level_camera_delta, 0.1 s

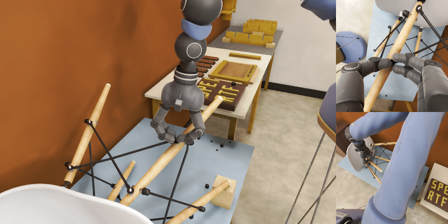R 20 451 598, -12 99 -8, -96 -10 27, 2, tips 0 -13 159, 15 10 160, -15 12 161. Base. Camera 889, 0 51 86, 100 0 0

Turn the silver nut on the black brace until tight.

R500500500500505500498t500501499i500499500m500497499 B500500500
